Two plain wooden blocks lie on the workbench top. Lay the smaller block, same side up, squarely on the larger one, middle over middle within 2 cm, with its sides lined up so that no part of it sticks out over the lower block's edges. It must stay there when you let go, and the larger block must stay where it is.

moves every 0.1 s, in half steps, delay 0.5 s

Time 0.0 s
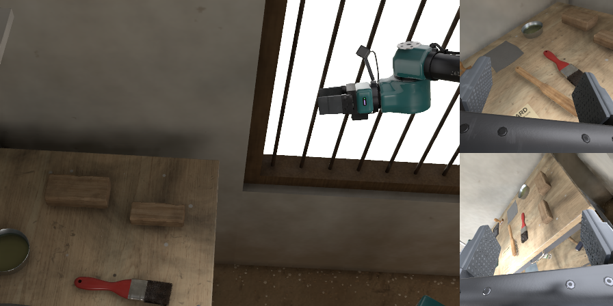C556 R562799485403523503518564575094 L487812359421519558560541568094

hold
R494502496502498499500
R482504491503496496500
R465506482505492493500
R447510472511486490500
R430516465514484487500
R416520458517482485500
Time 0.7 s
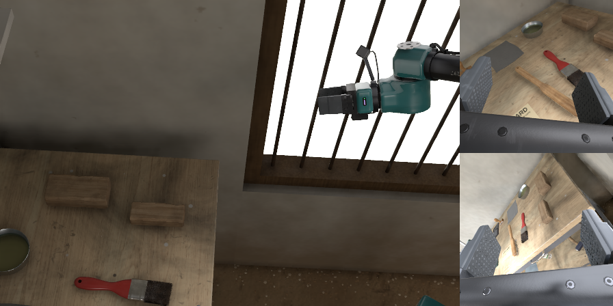C556 R562799484403523503517563575094 L487812359421519558560541568094

R412522456519482484500
R409522455519484484500
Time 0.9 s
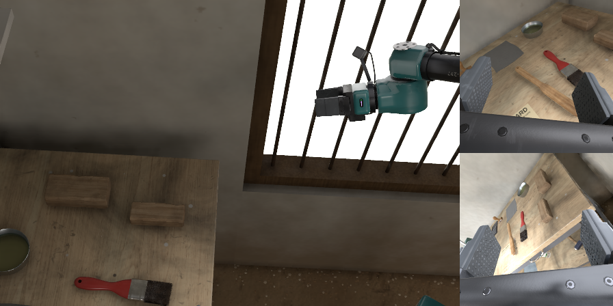C556 R558799482403526501517561577094 L488812359421519558560541568094

R409524455518486487500
R410526457519488489500
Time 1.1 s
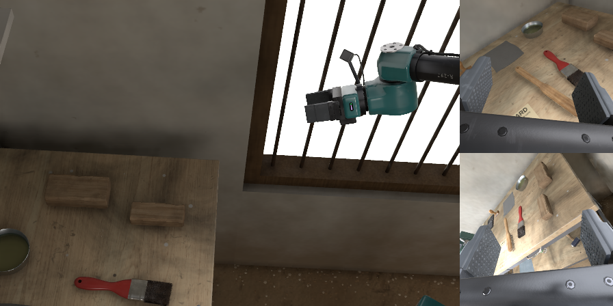C556 R551801479405530496515557581094 L487812359421519558560541568094

R413528457520490490500
R413530457520490490500
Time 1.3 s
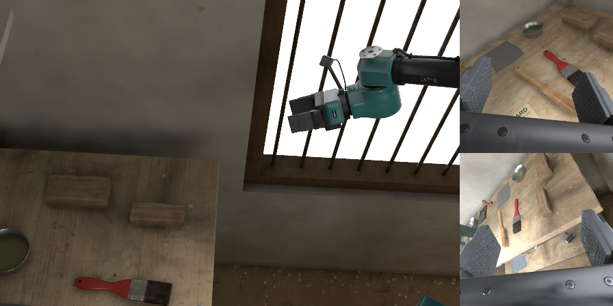C556 R541804474407536492512550586094 L487812359421519558560541568094

R413534457520492490500
R414534459519494493500
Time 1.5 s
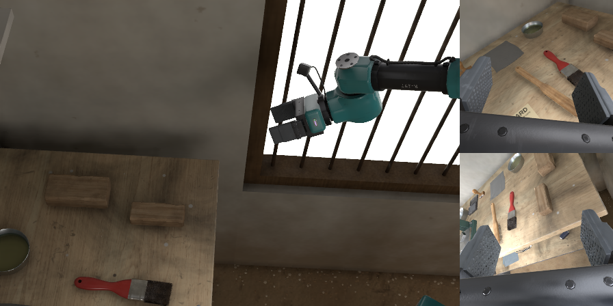C556 R531806469410542490510543590094 L487812359421519558560541568094

R417538460520494495500
R417542460520494495500
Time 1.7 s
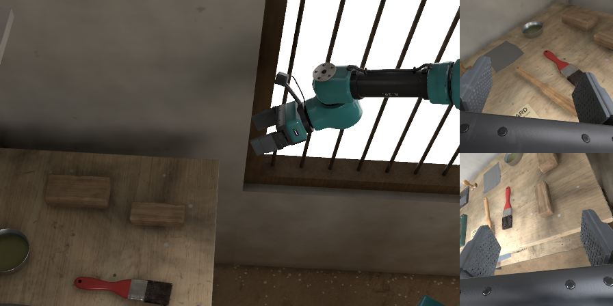C556 R522809464412546489507536593094 L487812359421519558560541568094

R420546463520494495500
R421552465519496498500
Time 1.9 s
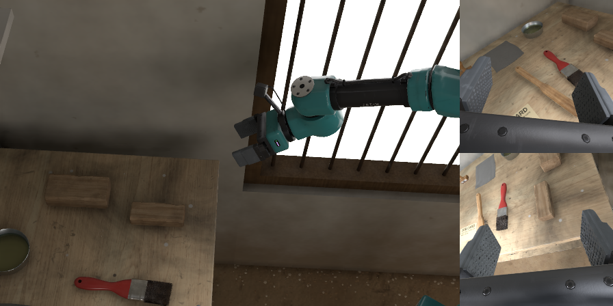C556 R512813460414550490505528596094 L487812359421519558560541568094

R429554468517496498500
R442554472517496498500
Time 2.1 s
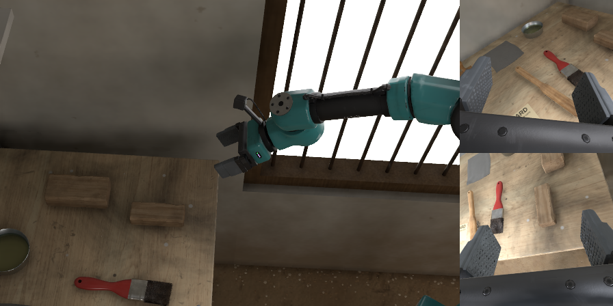C556 R503817455415553491503521598094 L487812359421519558560541568094

R460544481513498498500
R474532488508498498500
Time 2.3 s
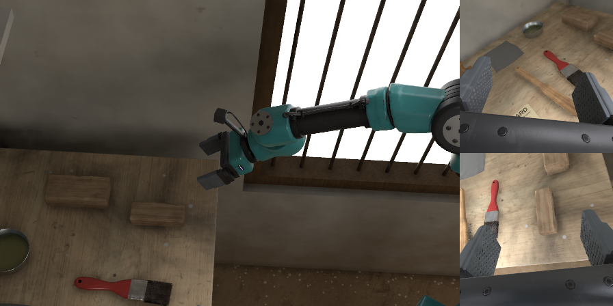C556 R494822451417555493501514599094 L487812359421519558560541568094

R487518495
hold
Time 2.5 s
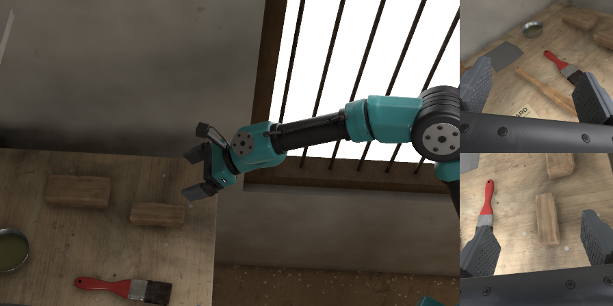C556 R486828447417556495499507600094 L487812359421519558560541568094

hold
hold
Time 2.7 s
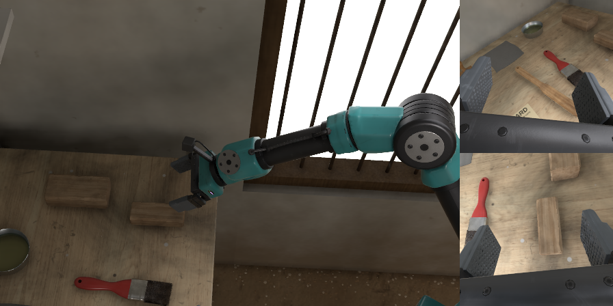C556 R481833445417556497498502600094 L487812359421519558560541568094

R497514504500502500500
R492532506501504497500
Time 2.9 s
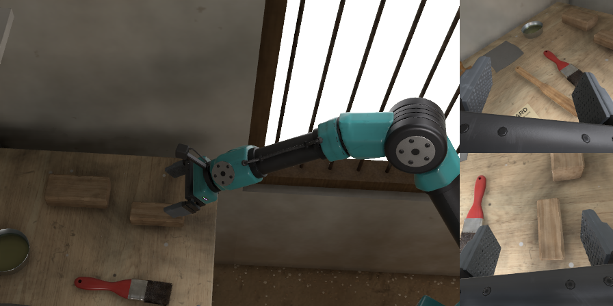C556 R479835444418557498497500600094 L487812359421519558560541568094

R487558511500506496500
R486574511500508496490
R489572510500506496500
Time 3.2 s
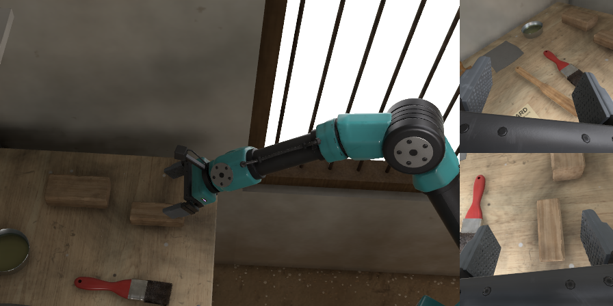C556 R479835444418557498497500600094 L487812359421519558560541568094

R494556505500504496500
R497548504
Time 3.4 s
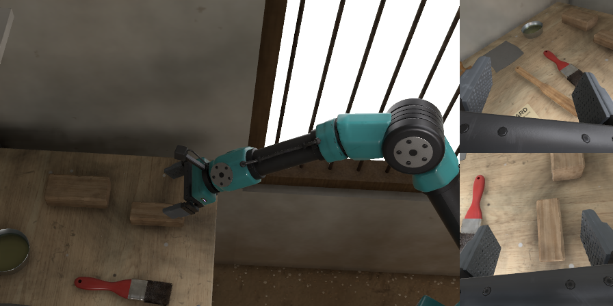C556 R478837445418557499499500600094 L487812359421519558560541568094

R498548501499502498491
R498546501
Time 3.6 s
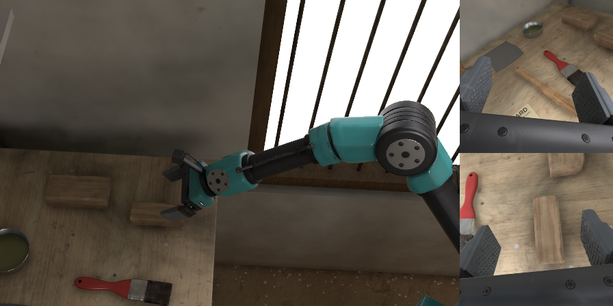C556 R477844446419558501501500600093 L487812359421519558560541568094

R501544502500500500500
R501530502
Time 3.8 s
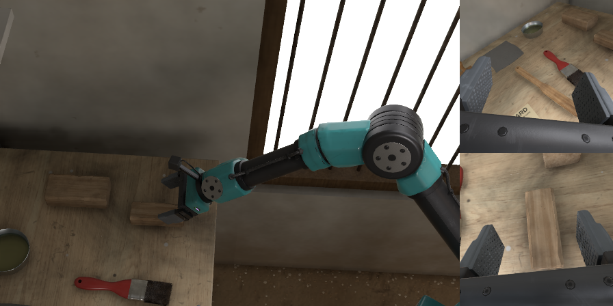C556 R476851447420560502503500600084 L487812359421519558560541568094

R500516500500500500500
hold
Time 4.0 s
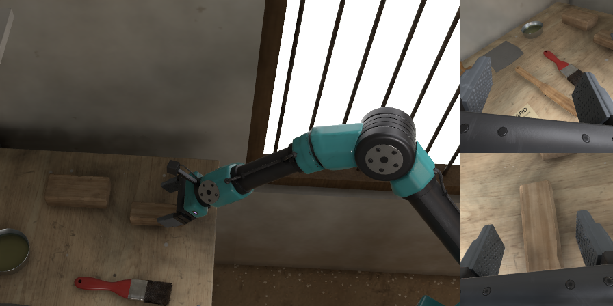C556 R475856447421561503504500600080 L487812359421519558560541568094

hold
hold
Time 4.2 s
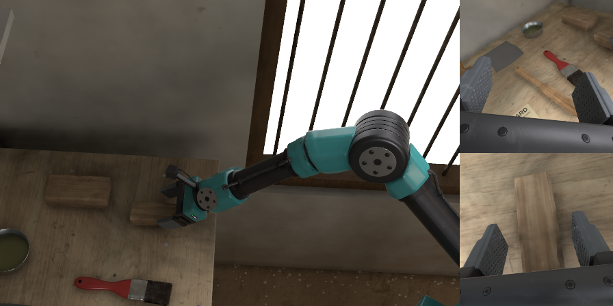C556 R475861448421562504505500600075 L487812359421519558560541568094

R500500500500500500460
R500500500500500500460
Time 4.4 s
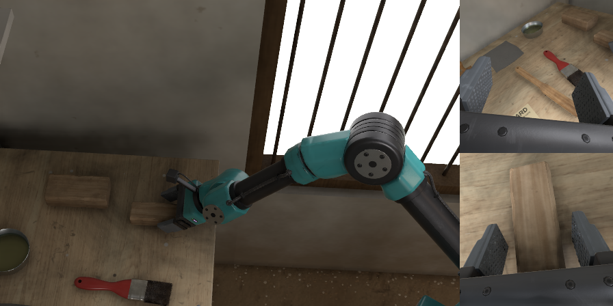C556 R475864448421561503504500600075 L487812359421519558560541568094

R500500500500500500460
R500500500500500500460
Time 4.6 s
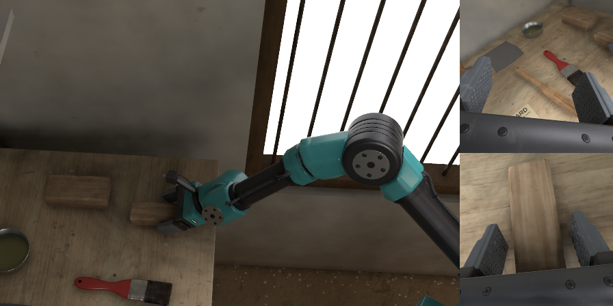C556 R475864448421562503504500600075 L487812359421519558560541568094

R500500500500500500460
R500500500500500500490
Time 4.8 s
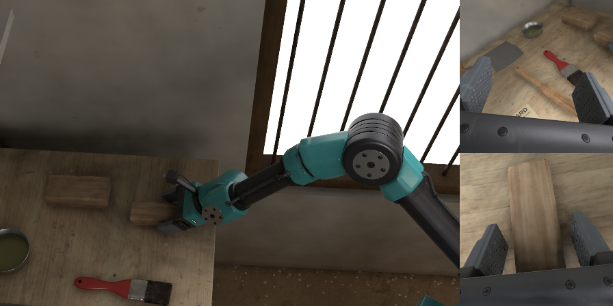C556 R475864448421562503504500600074 L487812359421519558560541568094

R500500500500500500490
R500500500500500500490
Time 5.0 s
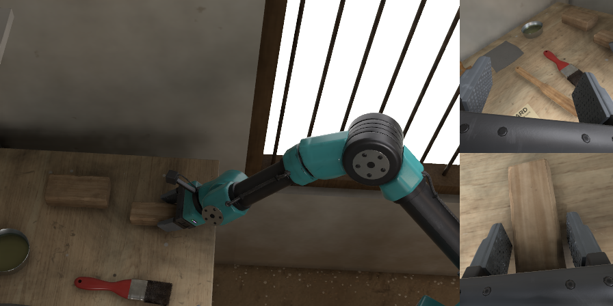C556 R475864448421562503504500600056 L487812359421519558560541568094

hold
hold
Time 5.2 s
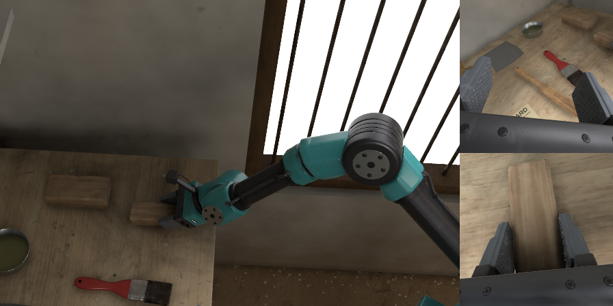C556 R475864448421562503504500600050 L487812359421519558560541568094

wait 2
R500494500
R500484500500498500500
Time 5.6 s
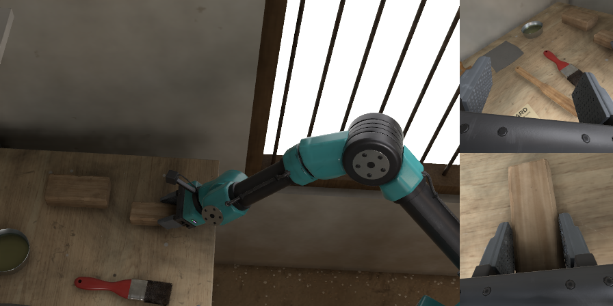C556 R475864448421562503504500600050 L487812359421519558560541568094

R492464502500496500500
R482450504499492498500
R459436511500492500500
R437434517500492500500
R421448520500494500500
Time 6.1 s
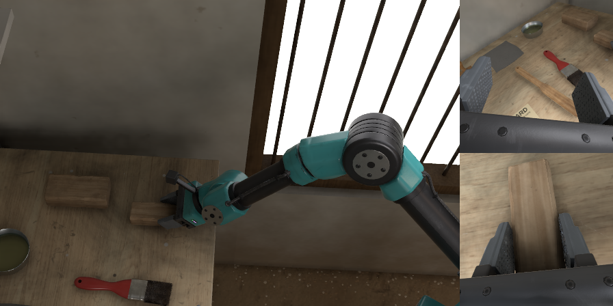C556 R475864448421562503504500600050 L487812359421519558560541568094

R411462523
R408476526500500500500
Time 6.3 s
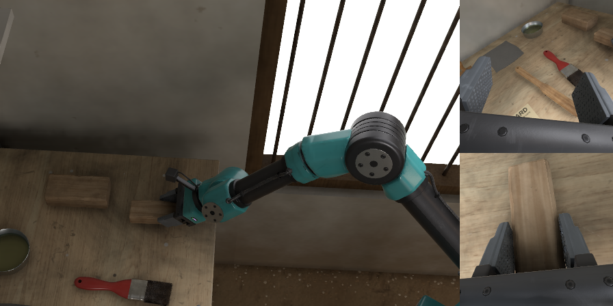C556 R474859448421562502502500600050 L487812359421519558560541568094

R405486528500502500500
R409496528500506500500
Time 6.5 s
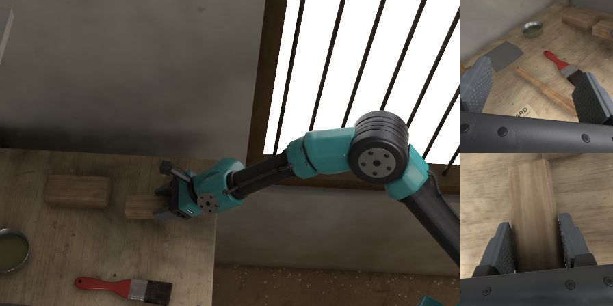C556 R469852449422562499499500600050 L487812359421519558560541568094

R411502527501508502500
R423508524502508504500
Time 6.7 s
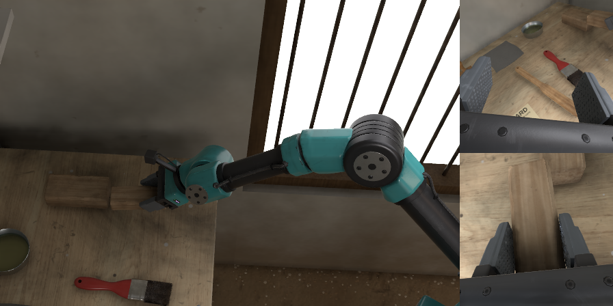C556 R460847452422563497496500600050 L487812359421519558560541568094

R431516522502510504500
R451514514500508504500
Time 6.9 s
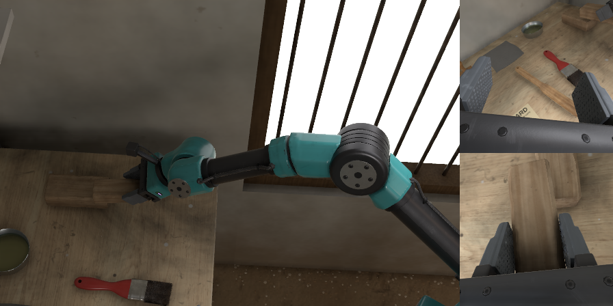C556 R449845455423563497496500600050 L487812359421519558560541568094

R473512509500506504500
R489504505
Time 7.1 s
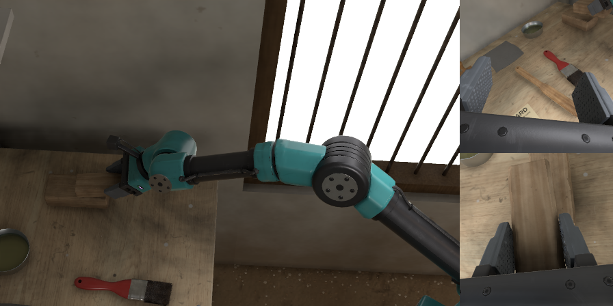C556 R440845458423564499499501600050 L487812359421519558560541568094

hold
hold
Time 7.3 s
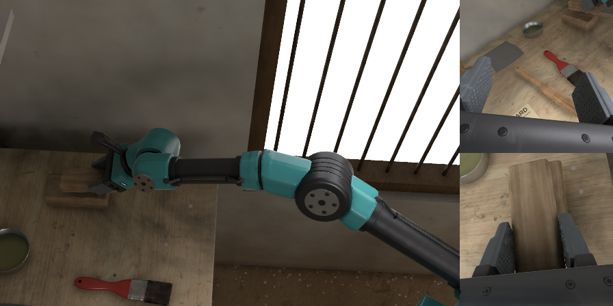C556 R431846460422563501502500600050 L487812359421519558560541568094

hold
R497508499
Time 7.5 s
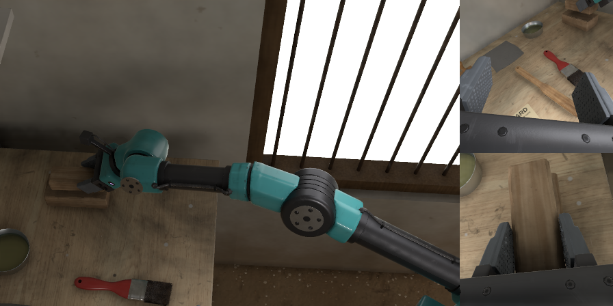C556 R427847462422562503505500600050 L488812359421519558560541568094

R496516500
R496524500
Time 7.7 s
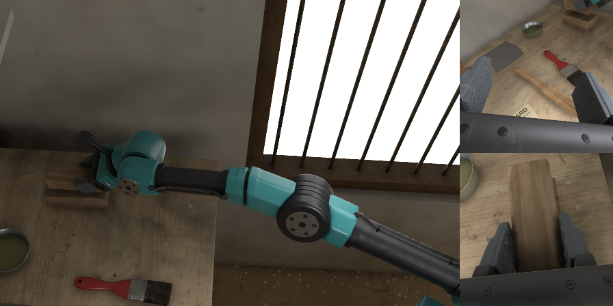C556 R426847462421562504506500600050 L487812359421519558560541568094

R496522502
R497520499
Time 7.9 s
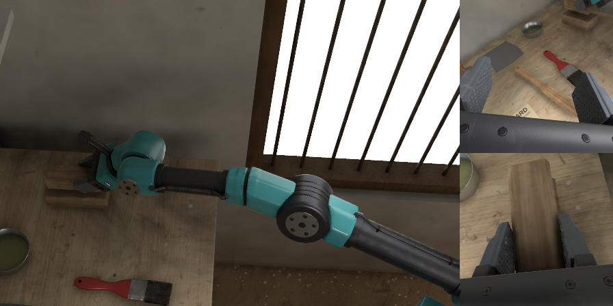C556 R426848462421562504506500600050 L487812359421519558560541568094

R499510498
R500504500500498500500
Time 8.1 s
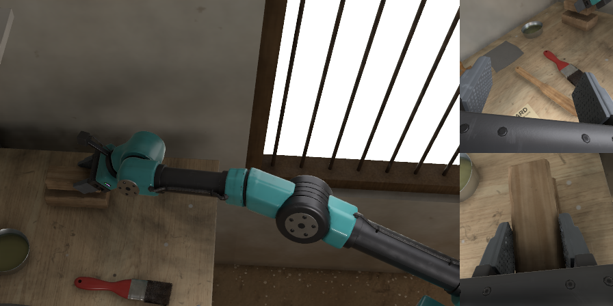C556 R425850462421562504506500600050 L487812359421519558560541568094

hold
hold
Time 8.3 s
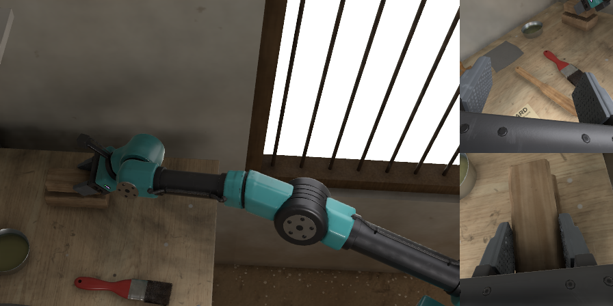C556 R425852462421562504506500600050 L487812359421519558560541568094

R499506498500500500522
hold
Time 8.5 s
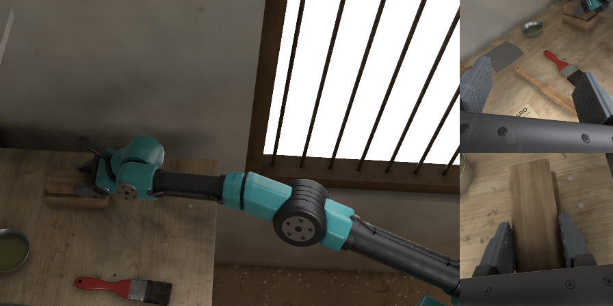C556 R425853462421561504506500600050 L487812359421519558560541568094

hold
hold
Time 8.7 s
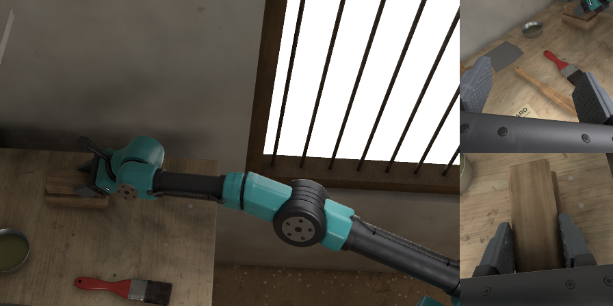C556 R425853462421561504505500600050 L487812358421519558560541568094

hold
hold
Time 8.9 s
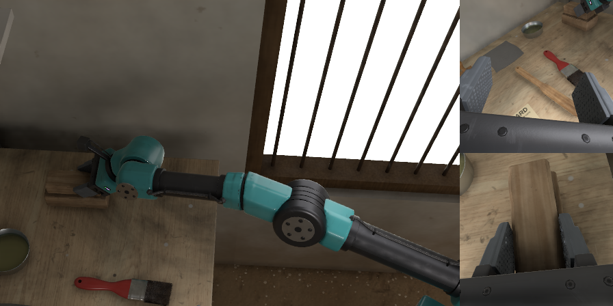C556 R425853462421562504505500600050 L487812359421519558560541568094

R500498500500500500522
R503492501
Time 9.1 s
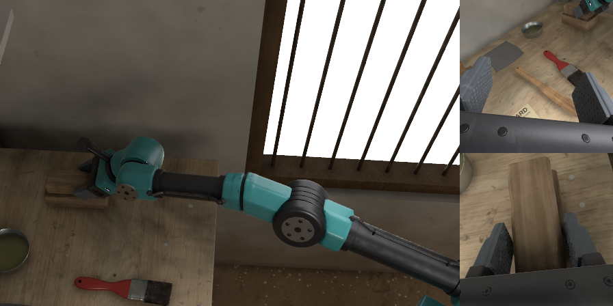C556 R425854462421562504505500600068 L487812359421519558560541568094

R507482501
R513460500500498500500
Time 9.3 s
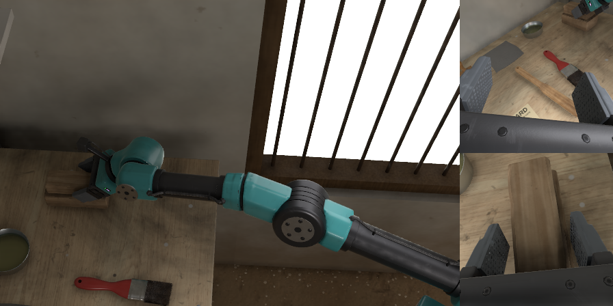C556 R425854462421562504505500600072 L487812359421519558560541568094

R519440498500496500500
R521422499500496500500
R521416499499496498500
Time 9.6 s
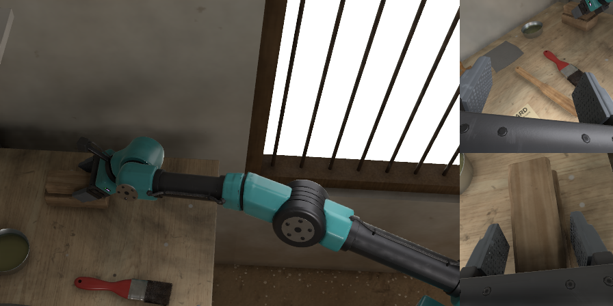C556 R425853462421562504505500600077 L487812359421519558560541568094

R517420498499496498500
R514428498500496500500
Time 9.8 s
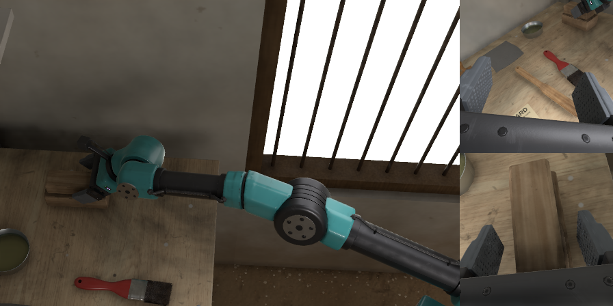C556 R426851462421561504505500600094 L487812359421519558560541568094

R510448497
R506466499500498500500
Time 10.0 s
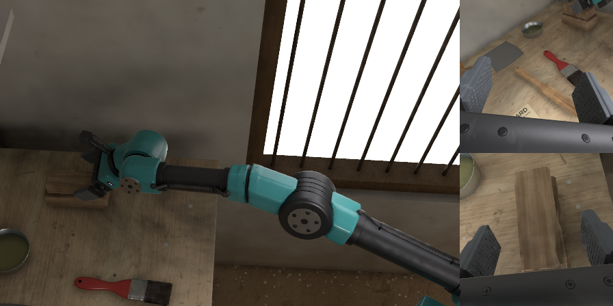C556 R428843462421561503503500600094 L487812359421519558560541568094

R500486500
hold
